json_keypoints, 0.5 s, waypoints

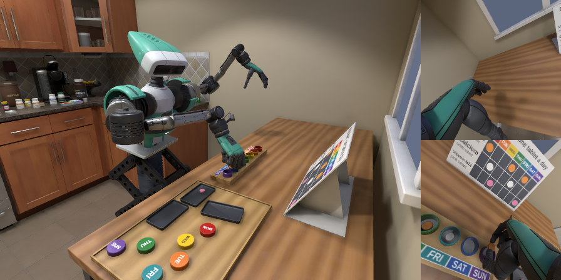R 502 -126 53, -12 2 -99, 97 -22 -12, 6, tips 18 31 106, 18 61 108, 6 43 69, -10 41 62, -22 40 56. L 431 421 309, 1 0 -100, -91 -42 -1, 96, tips 15 12 123, 21 -106 124, 4 -106 125, -13 -107 122, -28 -104 102. Base. Camera 776 -893 464, -41 85 -34, 90 43 0
{"right": {"points": [516.6, -129.2, 171.8, 489.3, -123.4, 54.4, 514.7, -129.3, 51.1], "thumb": [17.8, 30.8, 106.5], "index": [17.9, 60.6, 108.2], "middle": [5.9, 43.4, 68.8], "ring": [-9.6, 40.9, 61.5], "little": [-21.6, 40.1, 55.7]}, "left": {"points": [429.5, 420.7, 428.7, 378.1, 396.4, 308.1, 483.1, 445.6, 309.2], "thumb": [15.1, 12.0, 123.1], "index": [21.1, -105.7, 124.2], "middle": [4.0, -106.2, 125.3], "ring": [-12.5, -106.9, 121.6], "little": [-28.1, -104.4, 102.2]}, "base": [0.0, 0.0, 0.000]}

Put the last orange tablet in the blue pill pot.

{"right": {"points": [507.9, -102.3, 170.4, 481.6, -96.7, 52.9, 504.4, -101.9, 49.9], "thumb": [17.6, 31.2, 105.9], "index": [18.2, 57.5, 106.9], "middle": [5.8, 43.4, 69.6], "ring": [-9.7, 40.5, 61.6], "little": [-21.3, 39.6, 56.0]}, "left": {"points": [429.3, 420.6, 428.9, 377.9, 396.2, 308.4, 483.0, 445.4, 309.5]}}
